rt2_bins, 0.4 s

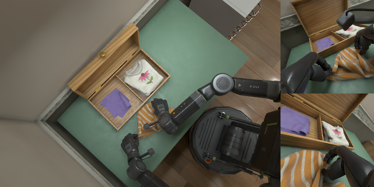R 601 24 795, 2 2 -100, 58 -81 0, 23, tips 14 25 125, 24 64 126, 7 63 125, -10 40 66, -21 39 59. L 646 209 821, -15 -35 -93, -88 47 -3, 0, tips 15 -41 124, 24 -48 125, 6 -48 124, -10 -43 56, -22 -42 51. Base. Camera 639 170 2115, 5 -14 -99, -93 -36 0

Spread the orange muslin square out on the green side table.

0 128 128 128 128 128 128 214 128 126 128 128 122 128 128 123 127 128 128 128 128 128 128 128 128 128 128 128 128 255 128 128 128 128 128 128 128 128 128 128 128 128 128 128 128 128 128 128
